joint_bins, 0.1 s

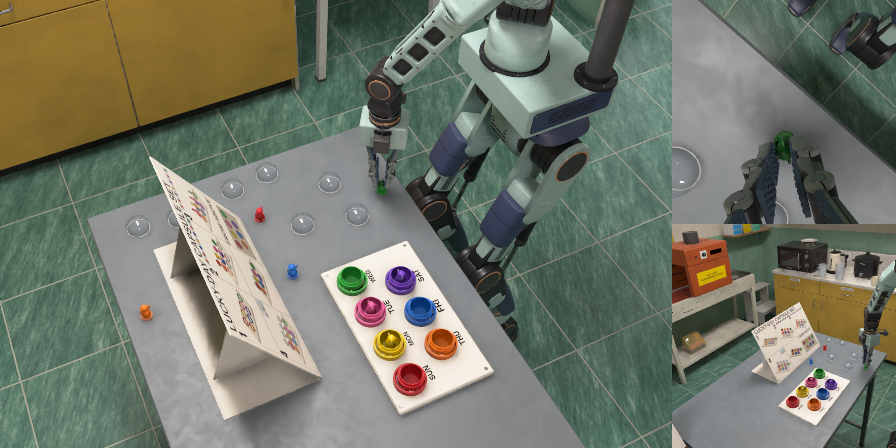R joints -49 44 -45 133 68 32 73, 365 50 845, -1 0 -100, -83 56 1, 14. Torso joints 398. Base. Camera 955 1077 2160, -26 -57 -78, -90 43 0

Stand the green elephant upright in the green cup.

125 125 124 129 123 130 130 15 128 128 128 128
